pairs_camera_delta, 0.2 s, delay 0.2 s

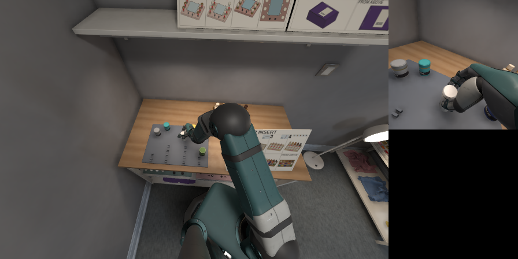R -72 29 887, -44 45 78, 8 -85 53, 33, tips 15 21 125, 24 69 126, 6 69 125. Base. Head 35 58. Camera 850, 0 -53 -85

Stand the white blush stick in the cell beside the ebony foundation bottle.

position x=+0 y=-2 z=-3 grip=-17 thumb thumb_x=+1 thumb_y=+15 thumb_z=-3 index index_x=-1 index_y=-7 index_z=-2 middle middle_x=+0 middle_y=-4 middle_z=-2 | base forward=+0 left=+0 turn_left=+0.0
